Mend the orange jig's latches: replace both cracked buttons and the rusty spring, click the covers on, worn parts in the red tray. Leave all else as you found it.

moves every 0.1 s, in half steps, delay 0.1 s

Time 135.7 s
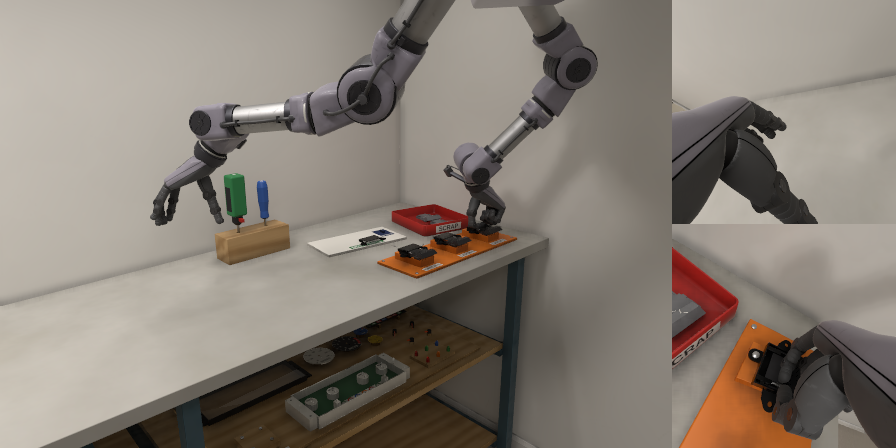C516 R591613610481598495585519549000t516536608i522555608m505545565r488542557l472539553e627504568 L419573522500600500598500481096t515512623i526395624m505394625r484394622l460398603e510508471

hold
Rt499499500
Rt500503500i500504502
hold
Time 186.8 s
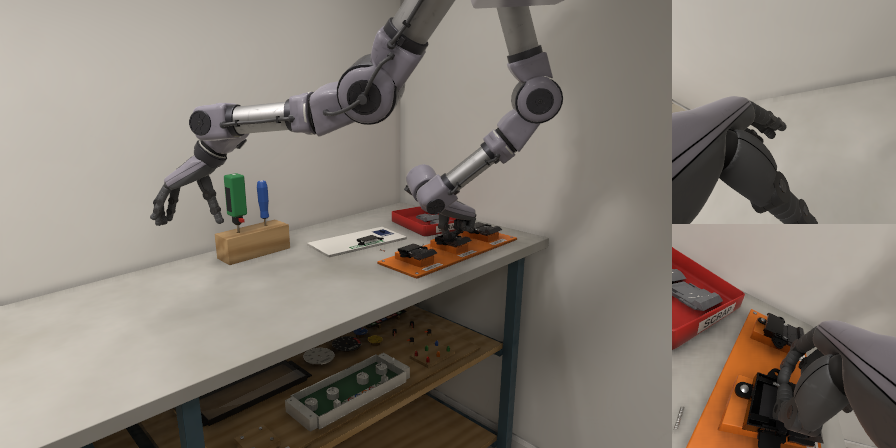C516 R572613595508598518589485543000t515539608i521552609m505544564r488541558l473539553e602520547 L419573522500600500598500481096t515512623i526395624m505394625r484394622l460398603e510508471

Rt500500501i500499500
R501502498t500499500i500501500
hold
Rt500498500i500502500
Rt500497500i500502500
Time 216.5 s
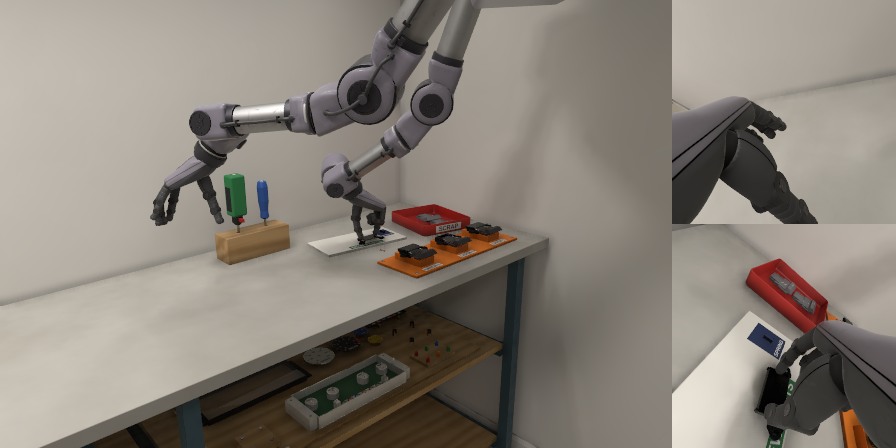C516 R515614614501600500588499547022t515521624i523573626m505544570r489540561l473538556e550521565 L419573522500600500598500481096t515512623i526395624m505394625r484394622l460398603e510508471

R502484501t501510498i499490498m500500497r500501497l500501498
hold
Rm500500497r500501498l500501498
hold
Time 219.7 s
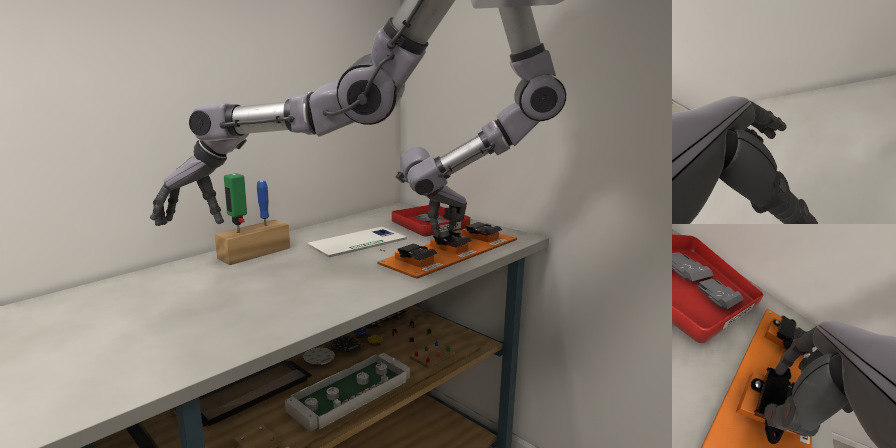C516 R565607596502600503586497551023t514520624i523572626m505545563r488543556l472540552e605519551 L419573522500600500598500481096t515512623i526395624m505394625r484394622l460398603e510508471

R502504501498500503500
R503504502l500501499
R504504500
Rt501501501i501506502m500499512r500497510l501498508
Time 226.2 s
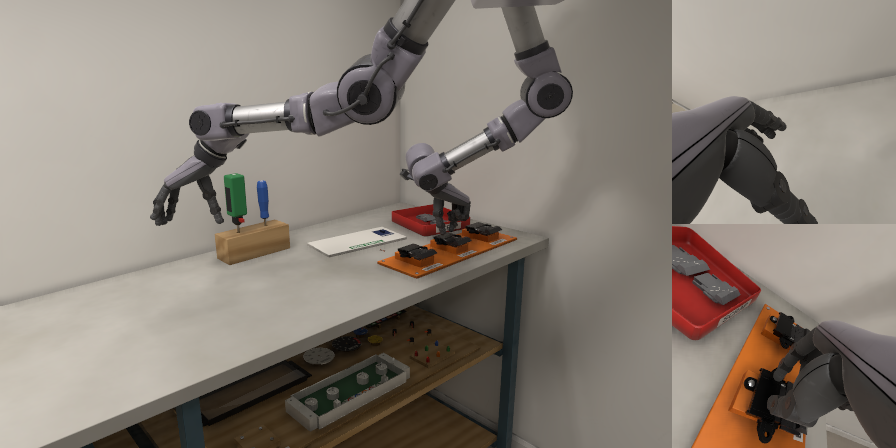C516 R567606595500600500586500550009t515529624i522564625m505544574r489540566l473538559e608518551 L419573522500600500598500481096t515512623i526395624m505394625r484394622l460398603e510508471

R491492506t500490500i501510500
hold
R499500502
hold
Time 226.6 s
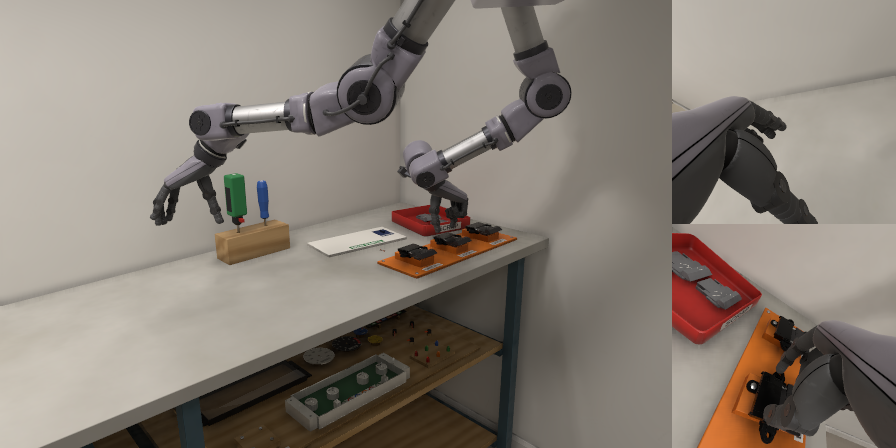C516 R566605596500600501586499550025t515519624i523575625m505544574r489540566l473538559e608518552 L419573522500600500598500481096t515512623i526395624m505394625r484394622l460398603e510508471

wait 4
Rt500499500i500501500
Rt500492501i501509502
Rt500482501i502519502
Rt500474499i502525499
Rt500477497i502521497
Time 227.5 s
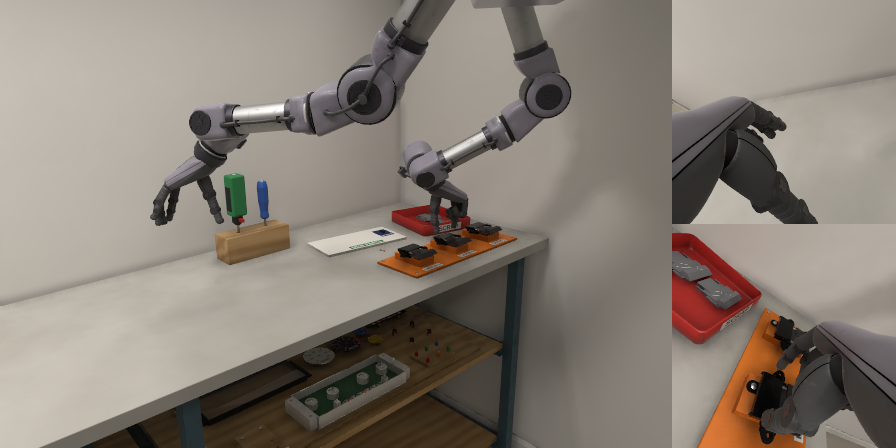C516 R566605596500600501586499550038t515511625i524584628m505544574r489540566l473538559e608518552 L419573522500600500598500481096t515512623i526395624m505394625r484394622l460398603e510508471

Ri501512497
hold
hold
hold
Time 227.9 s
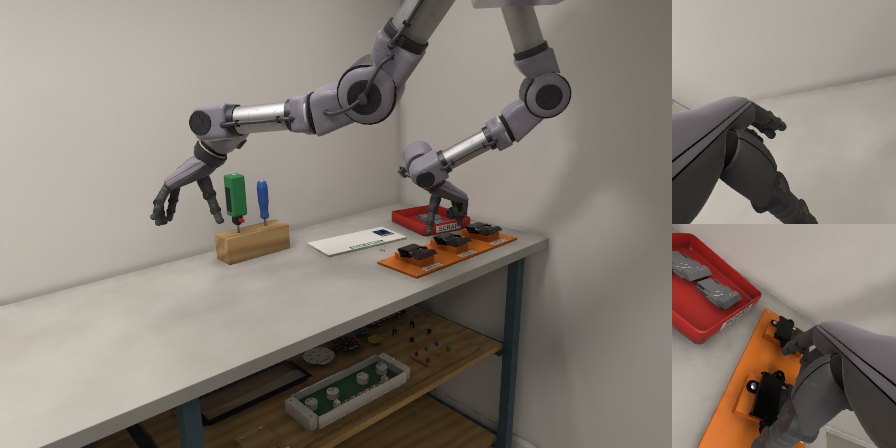C516 R566605596500600501586499550070t515489623i526605625m505544574r489540566l473538559e608518552 L419573522500600500598500481096t515512623i526395624m505394625r484394622l460398603e510508471

hold
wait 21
R477502499498498499500t500509502i499494501
R450504501497498498500t500513502i499490501
R419506500495496497500t500515501i499488501
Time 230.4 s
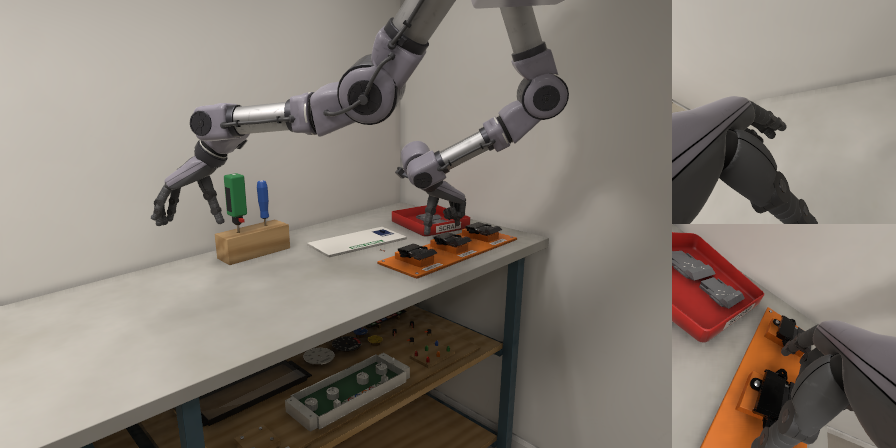C516 R563605596501600500586499551066t515492623i526602625m505544574r489540566l473538559e606519552 L419573522500600500598500481096t515512623i526395624m505394625r484394622l460398603e510508471

R403508499494494494500t500513495i499489499
R394510498494492494500t500511489i499490494
R394512498493492496500t500511485i499489489
R403522499493492496500t501510488i500490486
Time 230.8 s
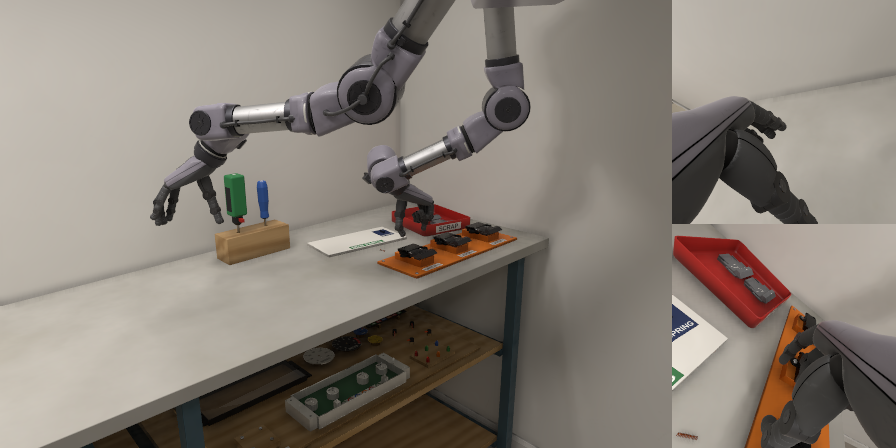C516 R542607596505600496584498555040t515510617i524586622m505544574r489540566l473538559e587524552 L419573522500600500598500481096t515512623i526395624m505394625r484394622l460398603e510508471

R412534500496494495500t500510494i499490490
R443544499497496498500t500511498i499491495
R478544498t500511499i499490498
R500528500t500511499i499490499
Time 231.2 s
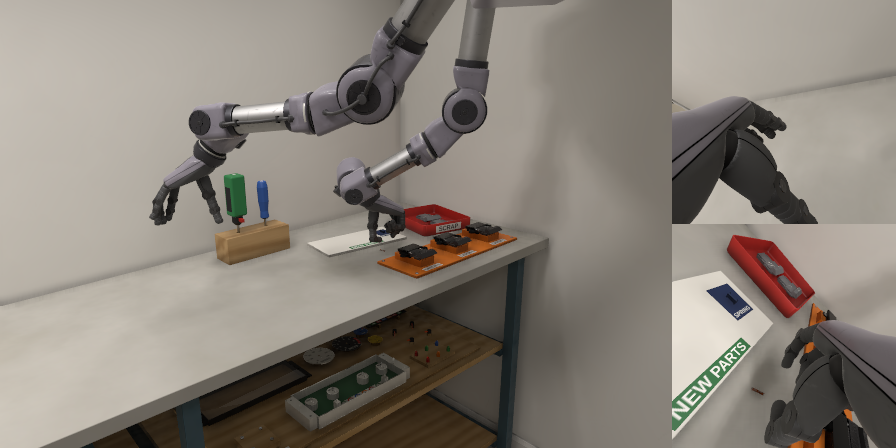C516 R526615595508599492581498558021t515522609i523573610m505544574r489540566l473538559e565525553 L418573522500600500598500481096t515512623i526395624m505394625r484394622l460398603e510508471

R500510500i499489500
Rt500504500i499490500
Rt500502500i499495500
Rt500503500i500496499
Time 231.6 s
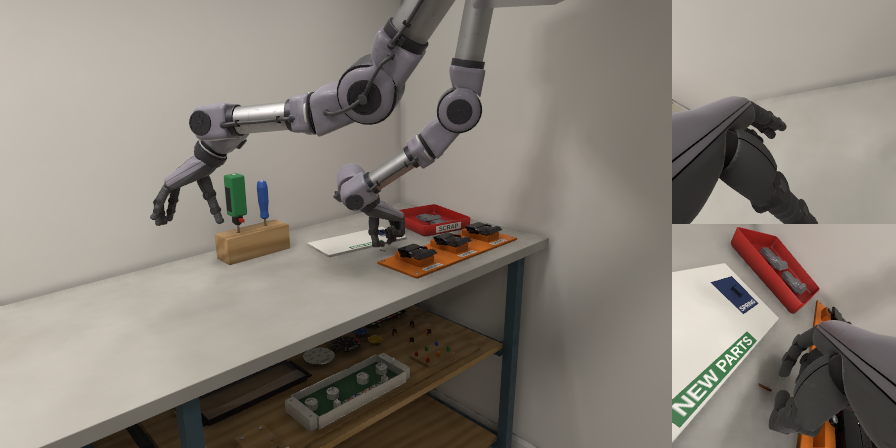C516 R526618595507599492581498558006t515531608i522560610m505544574r489540566l473538559e563525554 L419573522500600500598500481096t515512623i526395624m505394625r484394622l460398603e510508471

Rt500496500i500497499m500500499r500500499
Rt501499499i500494498m500500497r500500498l500500498
Rt500499500i500500501m500499500r500500501l500500501
Rt500501500i500501500m500500501r500500501l500500501
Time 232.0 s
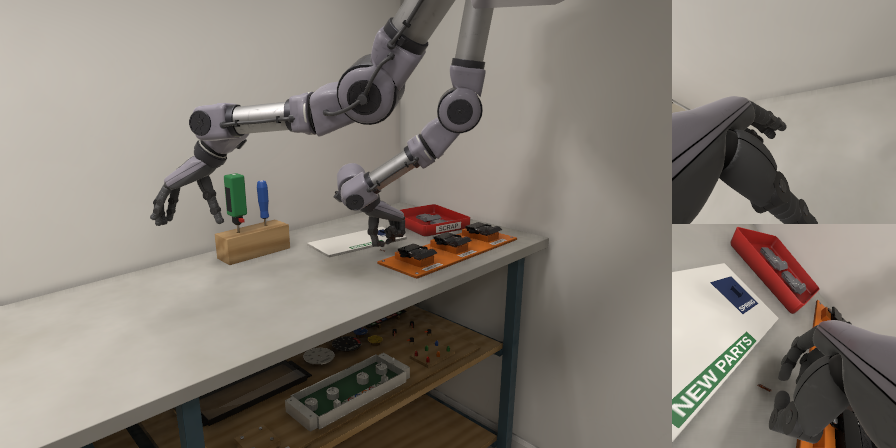C516 R526618595507599492581498558004t516530608i522556608m505544573r489540565l473538559e563525554 L419573522500600500598500481096t515512623i526395624m505394625r484394622l460398603e510508471

Rt500504499i500499499m500500501r500501500l500500501
Rt500504500i500501500m500501501r500501500
Rr500499500
Rt500501501r500499501
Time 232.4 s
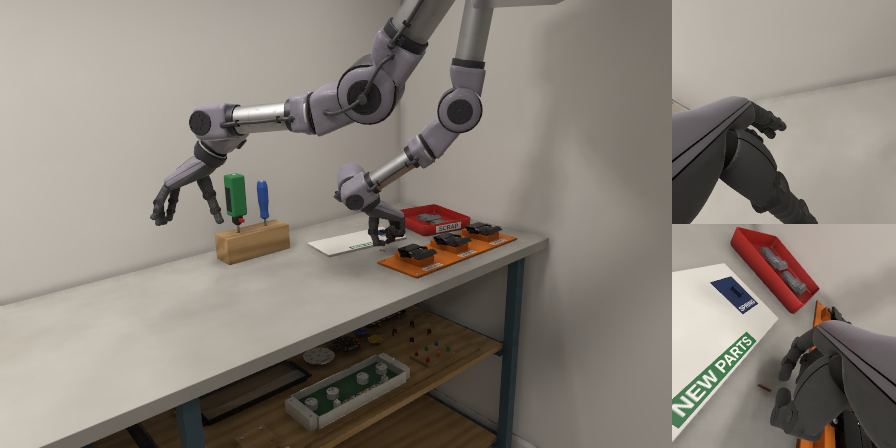C516 R526618595507599492581498558001t516534607i522557609m505544574r489541566l473538560e563525554 L419573522500600500598500481096t515512623i526395624m505394625r484394622l460398603e510508471

hold
R496506502
R488520507500504500500
R487524508
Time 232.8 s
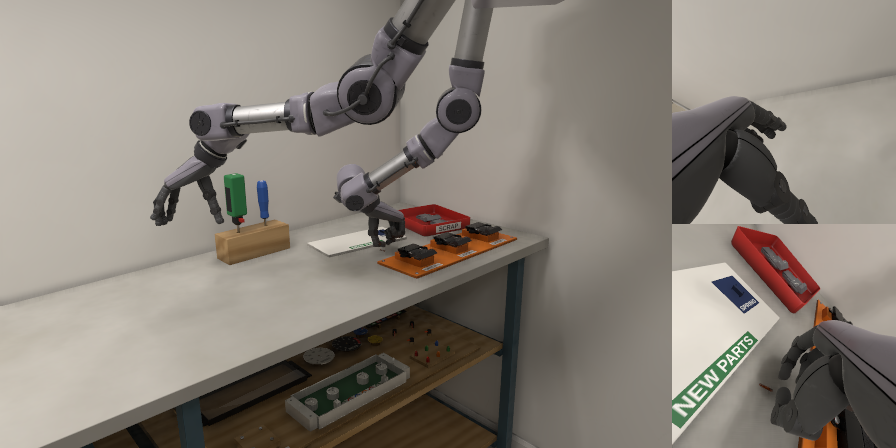C516 R526619596508599492581498558001t516535608i522558609m505544575r489540566l473538560e562525554 L419573522500600500598500481096t515512623i526395624m505394625r484394622l460398603e510508471

R492518505500502500500
R500512500
hold
R498504499
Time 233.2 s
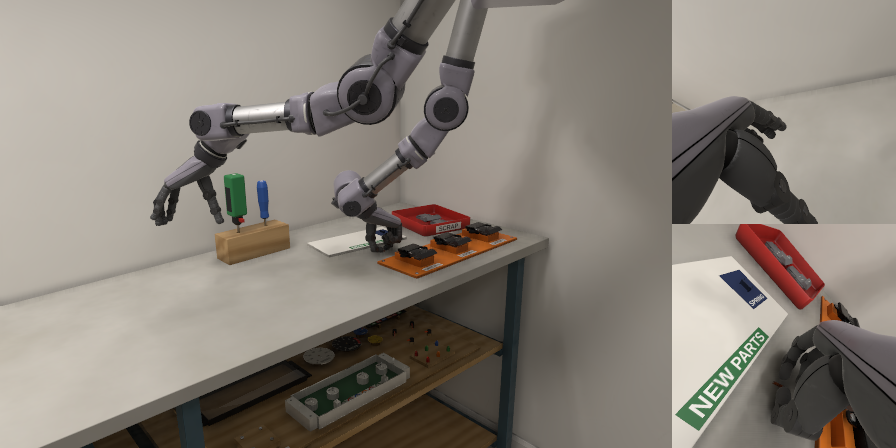C516 R524622597508599492582498557001t516535608i522558609m505544575r489540566l473538560e556524556 L419573522500600500598500481096t515512623i526395624m505394625r484394622l460398603e510508471

hold
Ri500501501
hold
Rt500499501
Rt500502501i500498501
Rt500504501i500496501
hold
Rt500504500i499496500
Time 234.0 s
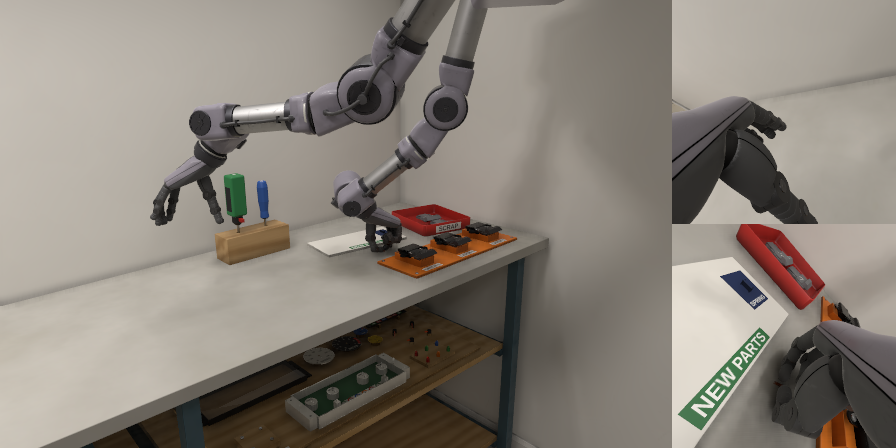C516 R524622597507599493582498557000t515537608i522555609m505544575r489540566l473538560e556524556 L419573522500600500598500481096t515512623i526395624m505394625r484394622l460398603e510508471

Rt500503500i500496500
Rt500503500i500496500
Rt500499500i500499500
R501504498500500500500t501502498i500498498m500499498r500501498l500500499
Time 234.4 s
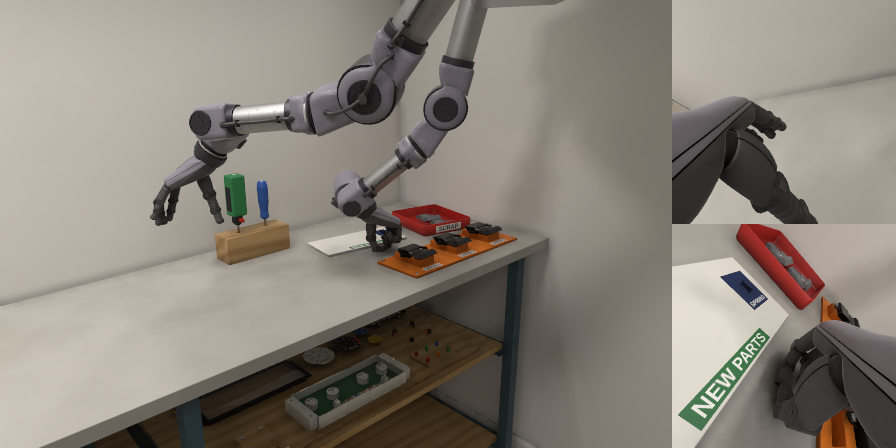C516 R524622597507599493582498557000t515540608i521552610m505544575r489540566l473538560e556524556 L419573522500600500598500481096t515512623i526395624m505394625r484394622l460398603e510508471

Rt501503498i500497498m500500497r500500497l500500497
hold
R501500498m500500497r500500497
R501498498m500500497r500500497l500500498
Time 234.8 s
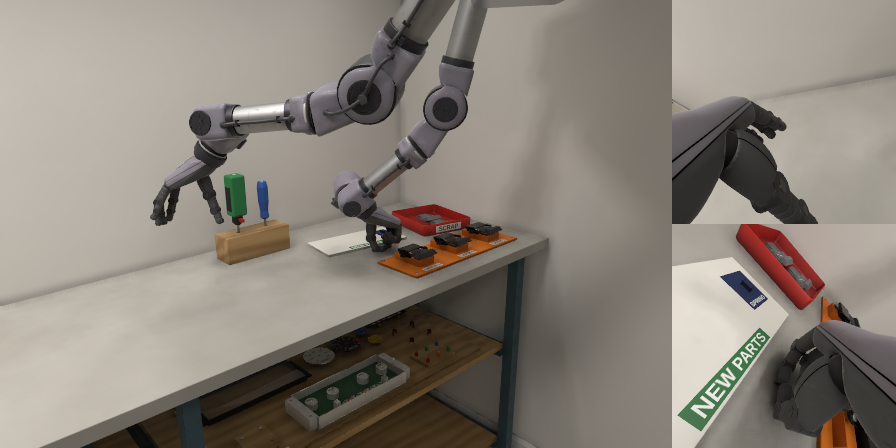C516 R524622597507599493582498557000t515539608i521552609m505544572r489540564l473538557e555524556 L419573522500600500598500481096t515512623i526395624m505394625r484394622l460398603e510508471

R501494498
R498488499m500500497r500500497l500500498
R500476500
R502458501m500500497r500501497l500501498
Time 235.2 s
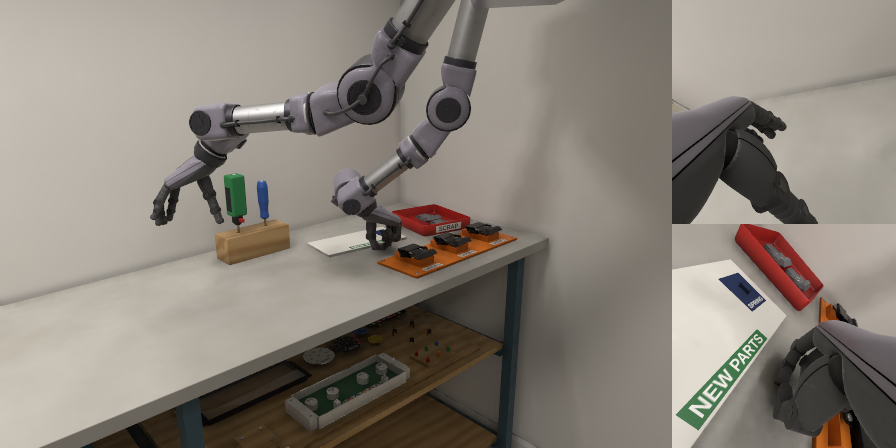C516 R524620596507599493582498557000t515539608i521552609m505544568r489540560l473538555e557524555 L419573522500600500598500481096t515512623i526395624m505394625r484394622l460398603e510508471

R512446518500496500500
R527440546500486500500m500500497l500501498
R546454575500474500500m500501498r500501499
R560476599501464498500
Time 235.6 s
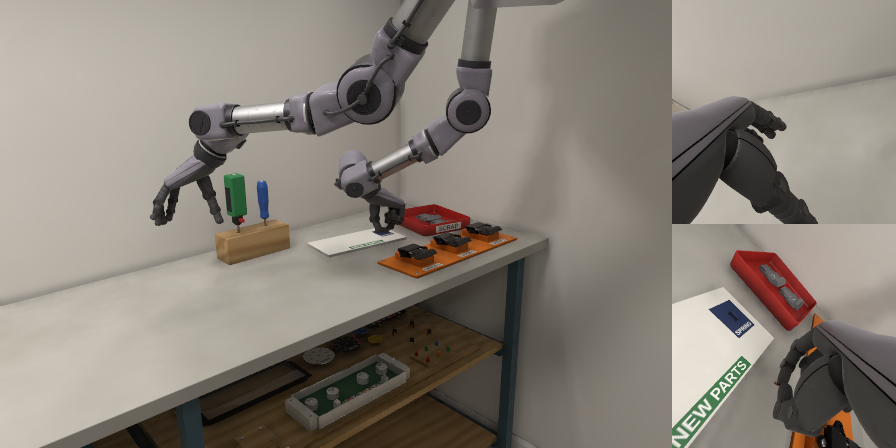C516 R528609603507599493578498562000t515539608i521552609m505544565r488541558l473539553e568525556 L419573522500600500598500481096t515512623i526395624m505394625r484394622l460398603e510508471

R565494606501458498500
R565500606500454500500
R566500607500452500500
R566500607500454500500
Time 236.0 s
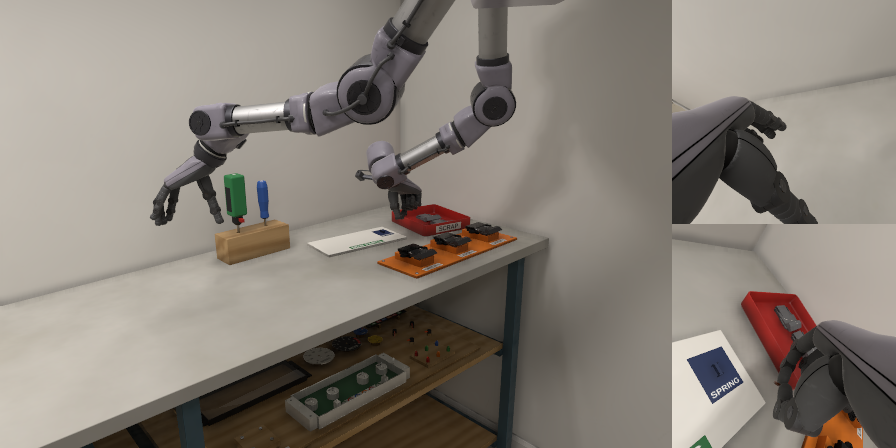C516 R542607626510599496554498584000t515539608i521552609m505545564r488542557l473539552e585523568 L419573522500600500598500481096t515512623i526395624m505394625r484394622l460398603e510508471

R562510602502458501500
R555530591502466501500
R541548565500476500500
R520558532
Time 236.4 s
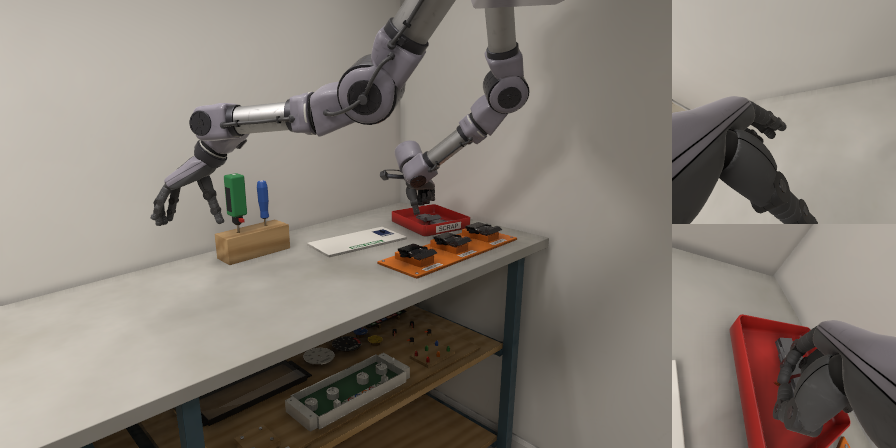C516 R555612647511599499528498596000t515539608i521552609m505545564r488542557l473539552e596517581 L419573522500600500598500481096t515512623i526395624m505394625r484394622l460398603e510508471

R503550507501498503500
R498532496
R499516497
hold
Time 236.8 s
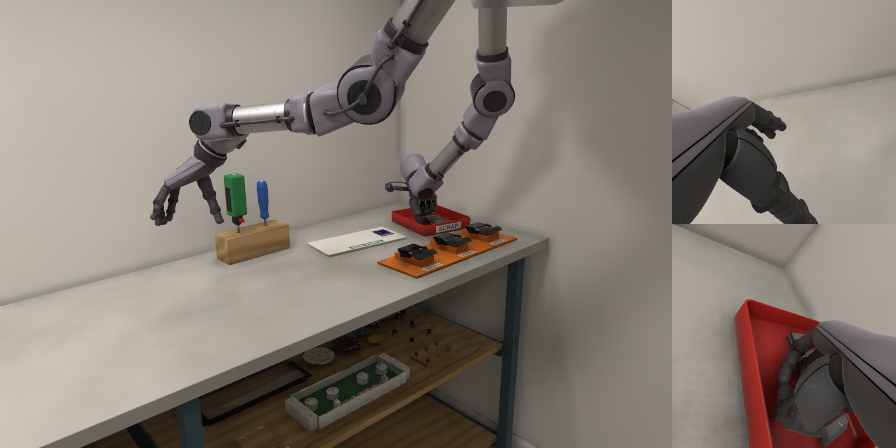C516 R556620649510599499525498597000t515539608i521552609m505545564r488542557l473539552e588518581 L419573522500600500598500481096t515512623i526395624m505394625r484394622l460398603e510508471

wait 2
Rl500501500
R500498500t500501500i500499500
R500494500t500499500i500501500l500499500
R502490501l500499500
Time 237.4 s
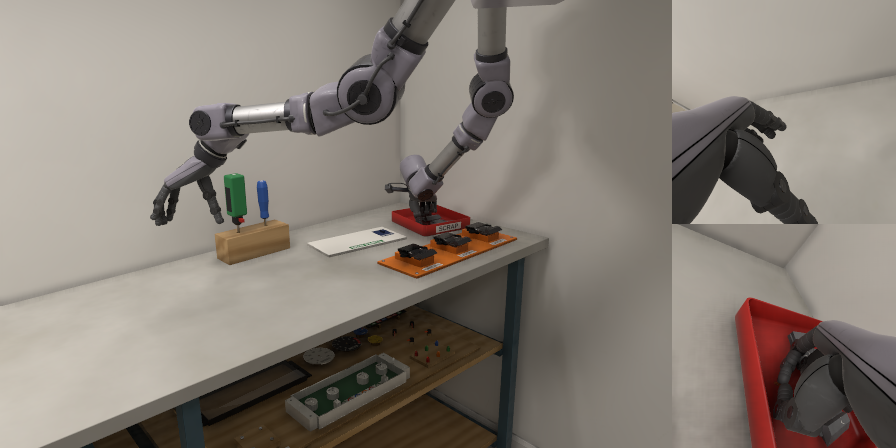C516 R556621649510599499526498597000t515539608i521552609m505545564r488542557l472540552e587519581 L419573522500600500598500481096t515512623i526395624m505394625r484394622l460398603e510508471

R502484501t500498500i500502500
R500474500t500495500i500506500m500499504r500499504l500499503
R500454500t500492500i501509500m500500506r500499505l500499505
R500436500t500489501i501511500m500500506r500499506
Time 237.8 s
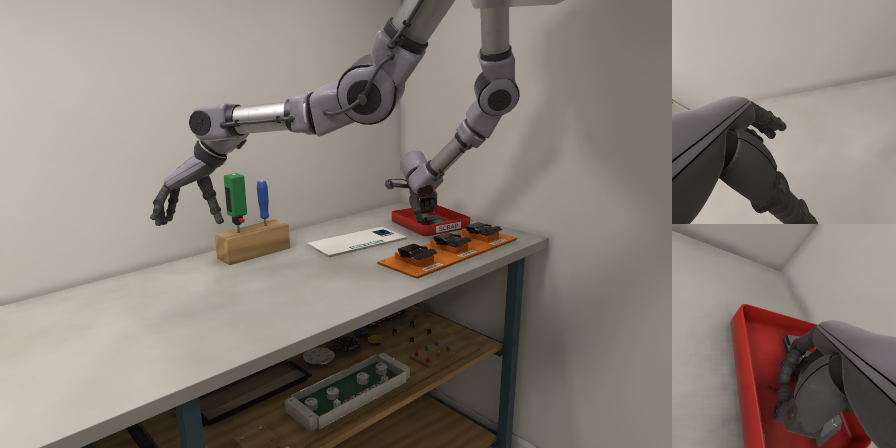C516 R556617649510599499526498597000t515537608i522554609m505545565r488542558l473538553e591517582 L419573522500600500598500481096t515512623i526395624m505394625r484394622l460398603e510508471

R502418501t500488501i501511500m500500506r500499505l500500504
R500408500t500488500i501511500m500499504
R500404500t500488501i501511501m500499503r500500502l500500502
R500404496t500489503i501512503r500500501
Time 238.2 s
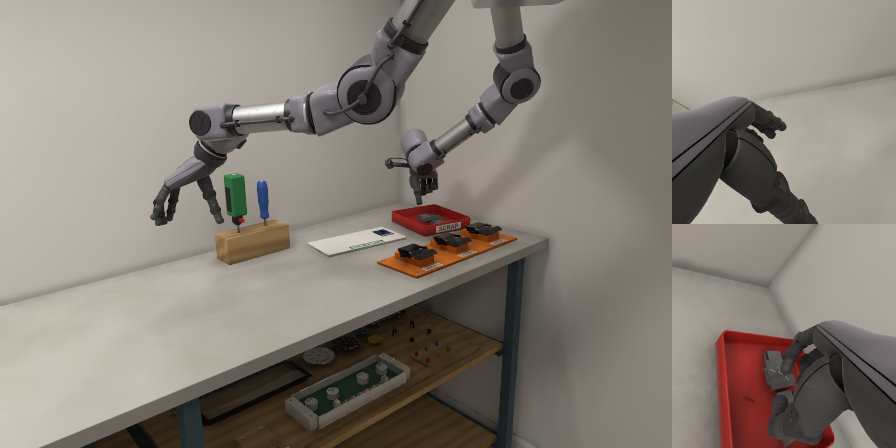C516 R556600649510599500526498597017t515524609i523568609m505544573r489540565l473538558e605510587 L419573522500600500598500481096t515512623i526395624m505394625r484394622l460398603e510508471

R502418471t500489508i501512508
R505440444t500489512i501511511
R507466419t500490512i501510513
R509488413t500489508i501509508
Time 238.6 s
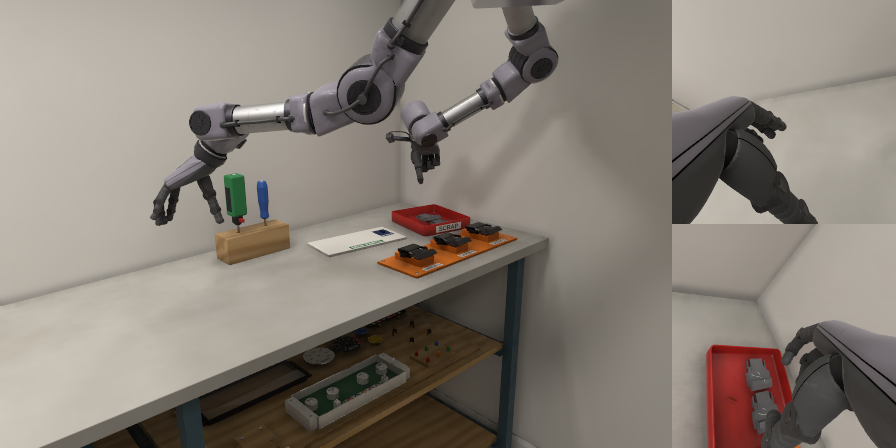C516 R557582643510599500525498597038t515510616i524583617m505543574r489540566l473538559e616500594 L419573522500600500598500481096t515512623i526395624m505394625r484394622l460398603e510508471

R508502417t500489504i501510504
R506502435t500490501i501510501
R502502463t500489499i501511500
R500500488t500492498i501508499
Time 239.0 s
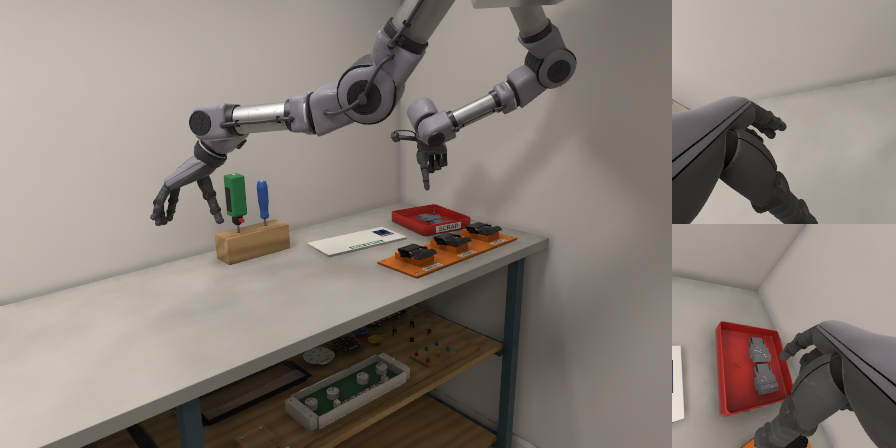C516 R559581626510599499526498597059t515496625i525597626m505543574r489540566l473538559e621504581 L419573522500600500598500481096t515512623i526395624m505394625r484394622l460398603e510508471

R500500500
hold
hold
hold
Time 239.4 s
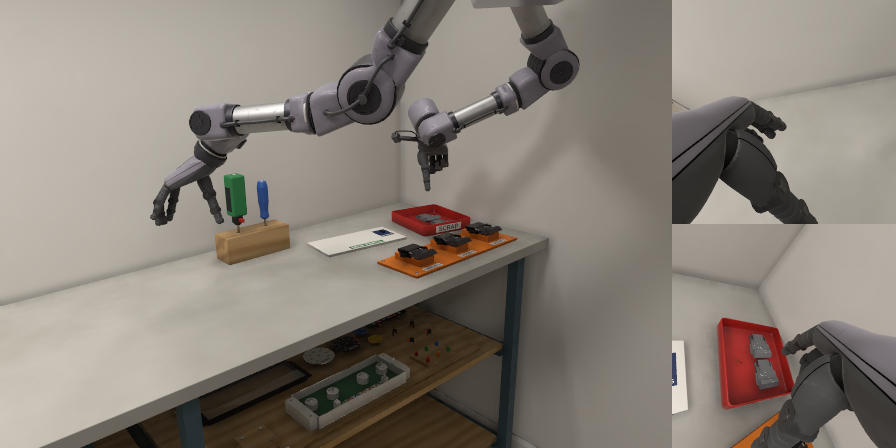C516 R559581624510599499526498597070t515489623i526605625m505543574r489540566l473538559e622504579 L419573522500600500598500481096t515512623i526395624m505394625r484394622l460398603e510508471

hold
hold
hold
hold
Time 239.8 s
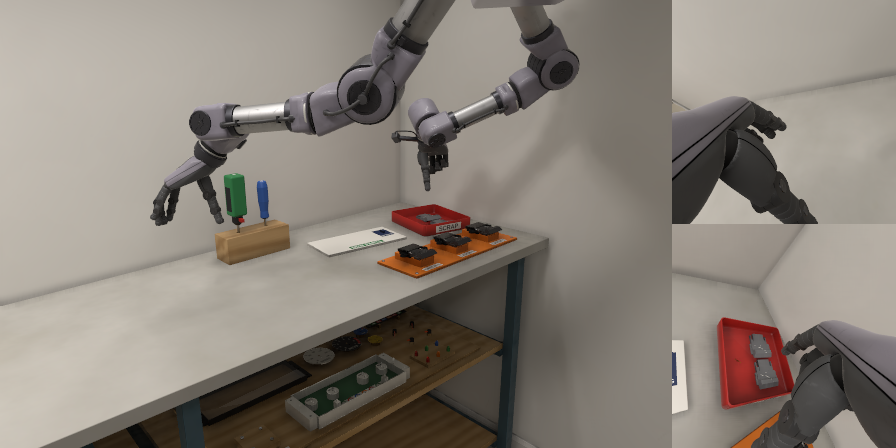C516 R559581624510599499526498597071t515488623i526605625m505543574r489540566l473538559e622504579 L419573522500600500598500481096t515512623i526395624m505394625r484394622l460398603e510508471

hold
hold
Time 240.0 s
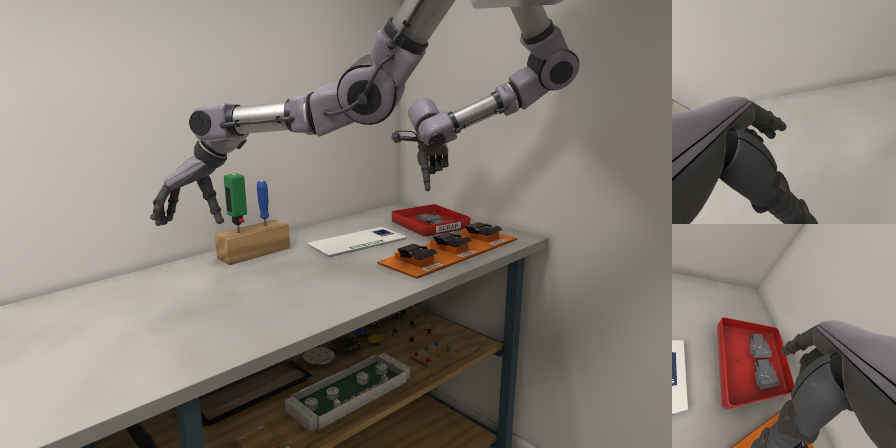C516 R559581624510599499526498597071t515488623i526605625m505543574r489540566l473538559e622504579 L419573522500600500598500481096t515512623i526395624m505394625r484394622l460398603e510508471

hold
hold
hold
hold
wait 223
done
